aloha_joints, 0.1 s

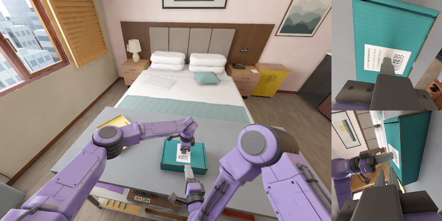R joints 107 -10 28 127 -34 124 27, 429 -37 956, 95 22 -21, -21 -2 -98, 14. L joints 82 7 81 66 59 93 125, 549 -14 913, 0 0 -100, -100 -5 0, 0. Torso joints 825. Base. Camera 135 15 1551, 76 14 -64, 18 -98 0
[1.426, 0.122, 1.421, 1.143, 1.022, 1.627, 2.175, 0.00, 1.867, -0.169, 0.488, 2.224, -0.598, 2.170, 0.476, 0.15, 0.825, 0.000, 0.000, 0.000]

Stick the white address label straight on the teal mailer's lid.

[1.443, 0.161, 1.423, 1.244, 1.013, 1.643, 2.228, 0.00, 1.866, -0.169, 0.488, 2.224, -0.598, 2.170, 0.476, 0.15, 0.825, 0.000, 0.000, 0.000]
